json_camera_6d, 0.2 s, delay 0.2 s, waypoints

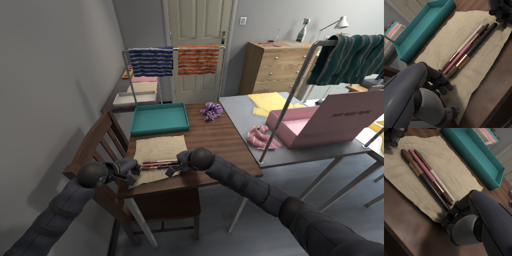R -35 188 659, -2 76 65, -48 -58 66, 0, tips 18 50 119, 17 61 125, 5 42 123, -12 48 122, -28 50 109. L -241 207 624, 1 74 68, -20 66 -72, 29, tips 15 -25 125, 21 -68 125, 4 -68 125, -13 -69 122, -27 -71 109. Base. Head -9 40. Camera 1359, 0 -77 -64
{"right": {"position": [-0.035, 0.188, 0.659], "rotation": [-0.879, 0.302, -0.369, -0.477, -0.581, 0.660], "gripper": 0.000, "thumb": [0.018, 0.050, 0.119], "index": [0.017, 0.061, 0.125], "middle": [0.005, 0.042, 0.123], "ring": [-0.012, 0.048, 0.122], "little": [-0.028, 0.050, 0.109]}, "left": {"position": [-0.241, 0.207, 0.624], "rotation": [0.980, 0.126, -0.154, -0.198, 0.664, -0.721], "gripper": 0.029, "thumb": [0.015, -0.025, 0.125], "index": [0.021, -0.068, 0.125], "middle": [0.004, -0.068, 0.125], "ring": [-0.013, -0.069, 0.122], "little": [-0.027, -0.071, 0.109]}, "base": [0.000, 0.000, 0.000], "head": [-0.157, 0.690]}

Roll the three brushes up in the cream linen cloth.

{"right": {"position": [-0.035, 0.188, 0.659], "rotation": [-0.879, 0.302, -0.370, -0.477, -0.581, 0.660], "gripper": 0.000, "thumb": [0.020, 0.074, 0.104], "index": [0.020, 0.039, 0.116], "middle": [0.005, 0.035, 0.119], "ring": [-0.012, 0.047, 0.122], "little": [-0.028, 0.051, 0.109]}, "left": {"position": [-0.241, 0.210, 0.621], "rotation": [0.980, 0.124, -0.155, -0.198, 0.666, -0.719], "gripper": 0.034, "thumb": [0.015, -0.022, 0.125], "index": [0.021, -0.072, 0.125], "middle": [0.004, -0.072, 0.125], "ring": [-0.013, -0.072, 0.122], "little": [-0.028, -0.074, 0.109]}, "base": [0.000, 0.000, 0.001], "head": [-0.157, 0.690]}
